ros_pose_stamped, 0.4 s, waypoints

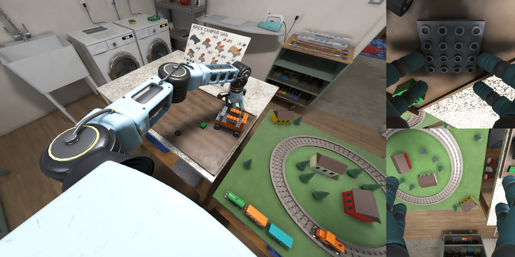R 546 -166 1301, 0 0 -100, 0 100 0, 112, tips 19 -66 131, 19 66 131, -19 66 131, -19 -66 131. L 643 213 905, 9 -8 -99, 63 77 0, 53, tips 19 34 117, 19 -34 117, -19 -34 117, -19 34 117. Base. Head 40 53. Camera 112 49 1407, 46 39 -80, 64 -76 0
right_pose: {position: {x: 0.5457, y: -0.1657, z: 1.3010}, orientation: {x: 0.000, y: -1.000, z: 0.000, w: 0.001}}
right_gripper: {position: 0.1117}
right_thumb: {thumb_x: 0.0186, thumb_y: -0.0659, thumb_z: 0.1311}
right_index: {index_x: 0.0186, index_y: 0.0657, index_z: 0.1312}
right_middle: {middle_x: -0.0186, middle_y: 0.0657, middle_z: 0.1312}
right_ring: {ring_x: -0.0186, ring_y: -0.0657, ring_z: 0.1312}
left_pose: {position: {x: 0.6434, y: 0.2127, z: 0.9050}, orientation: {x: 0.336, y: 0.940, z: -0.021, w: 0.055}}
left_gripper: {position: 0.0526}
left_thumb: {thumb_x: 0.0186, thumb_y: 0.0344, thumb_z: 0.1172}
left_index: {index_x: 0.0186, index_y: -0.0344, index_z: 0.1172}
left_middle: {middle_x: -0.0186, middle_y: -0.0345, middle_z: 0.1173}
left_ring: {ring_x: -0.0186, ring_y: 0.0345, ring_z: 0.1173}
base: {forward: 0.0000, left: 0.0000, turn_left: 0.000}
head: {pan: 0.700, tilt: 0.919}

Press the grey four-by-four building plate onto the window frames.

right_pose: {position: {x: 0.5458, y: -0.1657, z: 1.3010}, orientation: {x: 0.000, y: -1.000, z: 0.000, w: 0.000}}
left_pose: {position: {x: 0.6432, y: 0.2127, z: 0.8941}, orientation: {x: 0.336, y: 0.940, z: -0.020, w: 0.056}}
left_gripper: {position: 0.0528}
left_thumb: {thumb_x: 0.0186, thumb_y: 0.0351, thumb_z: 0.1173}
left_index: {index_x: 0.0186, index_y: -0.0346, index_z: 0.1174}
left_middle: {middle_x: -0.0186, middle_y: -0.0348, middle_z: 0.1173}
left_ring: {ring_x: -0.0186, ring_y: 0.0347, ring_z: 0.1173}
base: {forward: 0.0001, left: 0.0000, turn_left: 0.000}
